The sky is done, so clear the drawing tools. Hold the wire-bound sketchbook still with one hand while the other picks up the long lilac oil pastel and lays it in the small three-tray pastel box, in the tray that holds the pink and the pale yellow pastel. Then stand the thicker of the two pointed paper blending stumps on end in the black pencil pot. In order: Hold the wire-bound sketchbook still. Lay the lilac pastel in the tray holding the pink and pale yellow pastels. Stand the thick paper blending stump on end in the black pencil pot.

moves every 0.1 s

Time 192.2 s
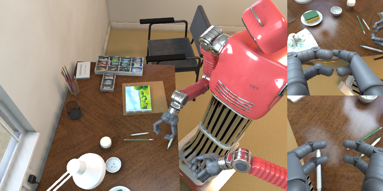C553 R529799399463572441413496549032t518476631i518524631m482524631r482476631e607778489 L555767343427567513517500598000t500500647i518488608m482489609r482511608e673722303

R540516519496493497500
R532516518498496499500
R522515513
R514513509
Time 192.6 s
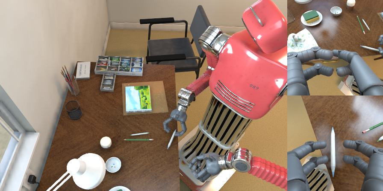C553 R543806405469571436410499543032t518476631i518524631m482524631r482476631e617771502 L555767343427567513517500598000t500500647i518488608m482489609r482511608e673722303

R506507505
R502503502
hold
R500499500
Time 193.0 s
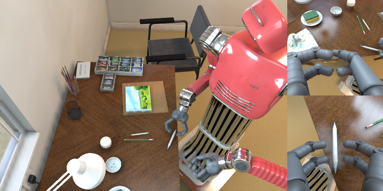C553 R545809406469571437410499543032t518476631i518524631m482524631r482476631e619770504 L555767343427567513517500598000t500500647i518488608m482489609r482511608e673722303

R500499500t500503500i500498500m500498500r500502500
R500504501499500499500t500507500i500494500m500495500r500505500
R500510502499499499500t500506500m500495500r500505500
R501510502i500494500m500495500r500505500
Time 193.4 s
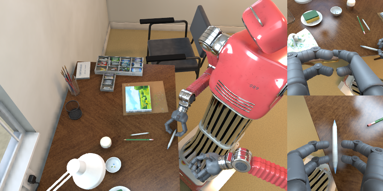C553 R545811407471571436409500542021t518482631i518519631m482520631r482481631e618770505 L555767343427567513517500598000t500500647i518488608m482489609r482511608e673722303

R501506500t500502500i500494500m500495500r500505500
R501502499i500494500m500495500r500505500
R500501500t500503500i500494500m500495500r500505500
Rt500503499i500494499m500495500r500505500
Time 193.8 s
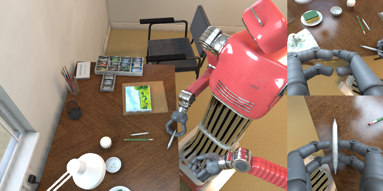C553 R545812407470571436409500542011t518485631i518512631m482514630r482486630e617770505 L555767343427567513517500598000t500500647i518488608m482489609r482511608e673722303

Rt500504499i500494499m500495500r500505500
Rt500504500i500495500m500495500r500505500
Rt500504500i500495500m500501500r500499500
Rt500504500m500501500r500499500
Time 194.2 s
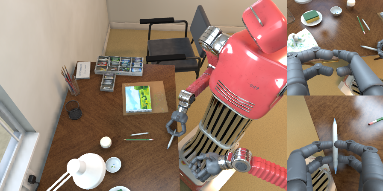C553 R545812407471571436409500542000t518489630i518506631m482513631r482487631e617770505 L555767343427567513517500598000t500500647i518488608m482489609r482511608e673722303

Rt500504500
Rt500504500
Rt500504500
Rt500500499i500498499m500499500r500501500
Rt500501499i500496498m500497499r500503499
Rt500501498
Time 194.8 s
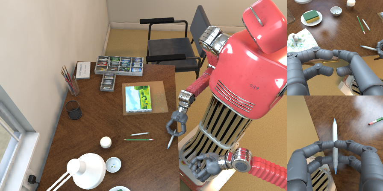C553 R545812407471571436409500542000t518492631i518505631m482513630r482487630e617770505 L555767343427567513517500598000t500500647i518488608m482489609r482511608e673722303

Ri500496498
hold
R500498499t500501499
R497491497i500497498
R491482493500500501500e490506493
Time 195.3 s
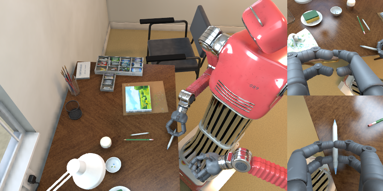C553 R544810406471571436409500542000t518491630i518504631m482513630r482488630e617771504 L555767343427567513517500598000t500500647i518488608m482489609r482511608e673722303

R483473487501499503500
R475470481502498506500
R467469475503497509500
R462471475505496512500
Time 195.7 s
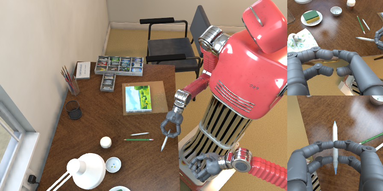C553 R532799398466570437408490539000t518491630i518504631m482513630r482488630e608776496 L555767343427567513517500598000t500500647i518488608m482489609r482511608e673722303

R457469479507495514500
R454469487509494516500
R454470497509494516500
R454471504510495517500
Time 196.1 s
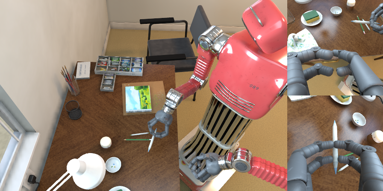C553 R513787394455569443411466529000t518491630i518504631m482513630r482488630e588781486 L555767343427567513517500598000t500500647i518488608m482489609r482511608e673722304

R456473511511495516500
R456474517512495515500e451494508
R457475522513495515500
R460477526513495514500t500501499i500498498
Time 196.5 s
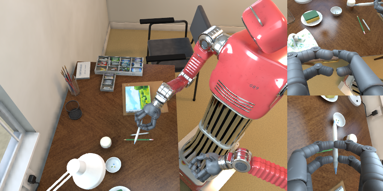C553 R495777401444567451419443514000t518491630i518504630m482513630r482488630e568779489 L555767343427567513517500598000t500500647i518488608m482489609r482511608e673722304

R464479528513495513500
R466479530514495513500
R467481531515495513500
R468483530516495512500
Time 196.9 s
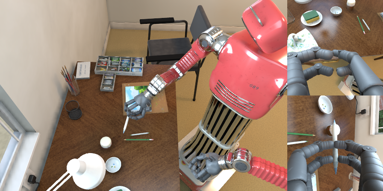C553 R480769414435565461431428495000t518491630i518504630m482513630r482488630e554773497 L555767343427567513517500598000t500500647i518488608m482489609r482511608e673722304

R468485529516496511500
R466486526516496510500
R463487523517496509500
R458488520518496509500
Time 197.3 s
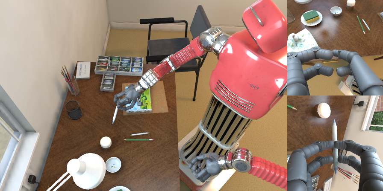C553 R465764425428564472442423472000t518491630i518504630m482513630r482488630e542765505 L555767343427567513517500598000t500500647i518488608m482489609r482511608e673722304

R456491517518496508500e468476509
R454492515518496507500e469475505
R452492514518496507500
R452493512518497506500
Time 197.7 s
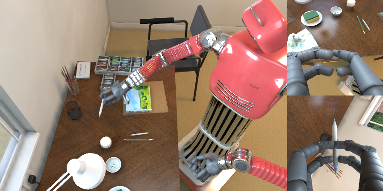C553 R445761431423562485452428450000t518491630i518504630m482513630r482488630e529755507 L555767343427567513517500598000t500500647i518488608m482489609r482511608e673722304

R453495511519497505500
R455496510519497504500
R458497510519496503500
R460498510519496503500
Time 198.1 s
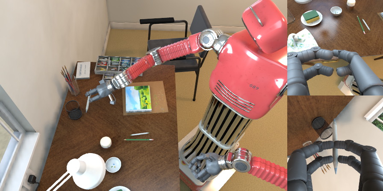C553 R426760436421561498458443429000t518491630i518504630m482513630r482488630e519747503 L555767343427567513517500598000t500500647i518488608m482489609r482511608e673722304

R462499509519497502500
R465501508520497501500
R469501506520497500500
R473503506519497499500
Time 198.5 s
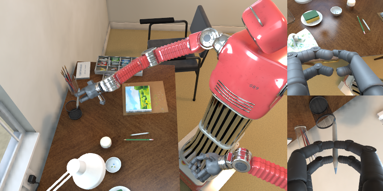C553 R412761440420559512462465414000t518491630i518504630m482513630r482488630e513741495 L555767343427567513517500598000t500500647i518488608m482489609r482511608e673722304

R476504505519498498500
R480504504519498498500
R486505502518498497500
R489506503515498497500
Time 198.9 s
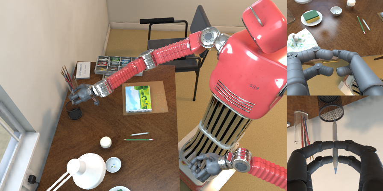C553 R404763442422557525463491407000t518491630i518504630m482513630r482488630e508737486 L555767343427567513517500598000t500500647i518488608m482489609r482511608e673722304

R493507502511498498500
R495506502507499499500
R498502501504500499500
R500499500
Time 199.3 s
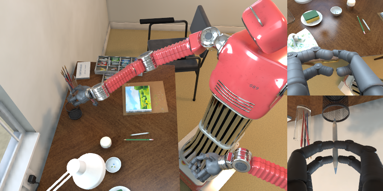C553 R402766442423556530464501407000t518491630i518504630m482513630r482488630e507735481 L555767343427567513517500598000t500500647i518488608m482489609r482511608e673722304

hold
hold
R501501501
R502509500
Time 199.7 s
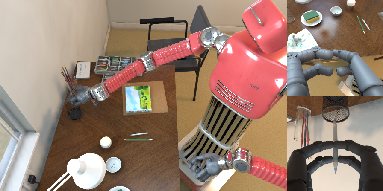C553 R402766442423556530464500407000t518491630i518504630m482513630r482488630e507736481 L555767343427567513517500598000t500500647i518488608m482489609r482511608e673722304

R503519499
R505531498499499501500
R505538499
R503539500
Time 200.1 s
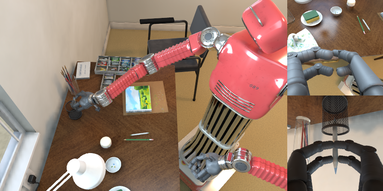C553 R404780441422556529465499406000t518491630i518504630m482513630r482488630e510740480 L555767343427567513517500598000t500500647i518488608m482489609r482511608e673722304

R500532500t500502500i500497499
R499522501
R499516501
R499511502t500501499
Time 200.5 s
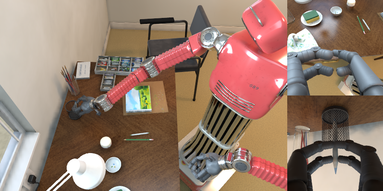C553 R403790442422556529465499406000t518492631i518504631m482513630r482488630e511742476 L555767343427567513517500598000t500500647i518488608m482489609r482511608e673722304

R499508501
R500505500i500498498
R500501500
hold
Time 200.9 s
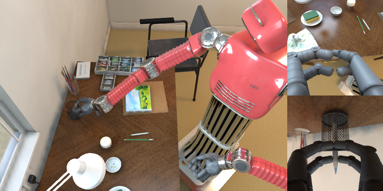C553 R403792442422556529465499406000t518491630i518504630m482513630r482488630e512743475 L555767343427567513517500598000t500500647i518488608m482489609r482511608e673722304

hold
hold
hold
Rt500501499i500498499m500498499
Rt500497500i500504500m500501500r500499500
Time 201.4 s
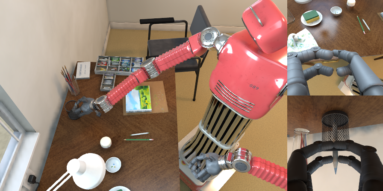C553 R403792442422556529465499406000t518491630i518505630m482513630r482488630e512743475 L555767343427567513517500598000t500500647i518488608m482489609r482511608e673722304

Rt500490502i500512501m500506500r500494500
Rt500488501i500516500m500508500r500491500
hold
Ri500507500
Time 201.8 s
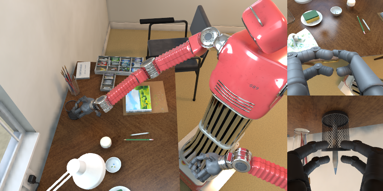C553 R403792442422556529465499406024t518479631i518519630m482520630r482480630e512743475 L555767343427567513517500598000t500500647i518488608m482489609r482511608e673722304

hold
hold
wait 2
R502496500
R508489498
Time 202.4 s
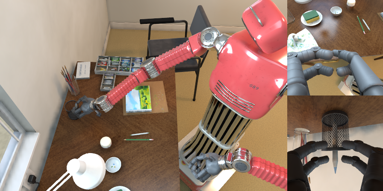C553 R403791441422556529465499406026t518479631i518521630m482521630r482479630e512743475 L555767343427567513517500598000t500500647i518488608m482489609r482511608e673722304

R515481495
R525473492
R531469489
R535471488e502501517
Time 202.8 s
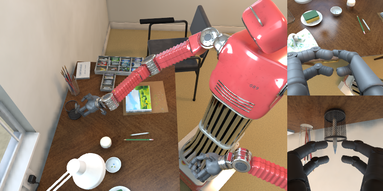C553 R413781437422556528465499406026t518479631i518521630m482521630r482479630e513744482 L555767343427567513517500598000t500500647i518488608m482489609r482511608e673722304

R533476489e501500512
R528482490
R518488494
R509493497
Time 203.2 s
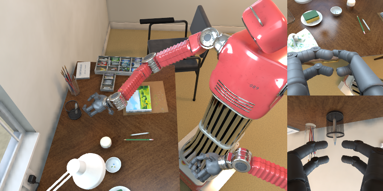C553 R423775434422556528465499406026t518479631i518521630m482521630r482479630e514745486 L555767343427567513517500598000t500500647i518488608m482489609r482511608e673722304

hold
hold
hold
R501498500
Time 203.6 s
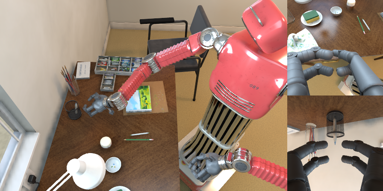C553 R423774434422556529465499406026t518479631i518521630m482521630r482479630e514745486 L555767343427567513517500598000t500500647i518488608m482489609r482511608e673722304

hold
hold
hold
hold
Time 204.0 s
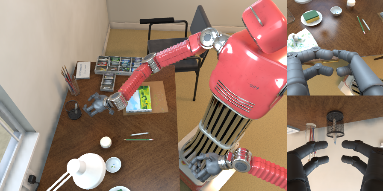C553 R424774434422556529465499406026t518479631i518521630m482521630r482479630e514745486 L555767343427567513517500598000t500500647i518488608m482489609r482511608e673722304

done
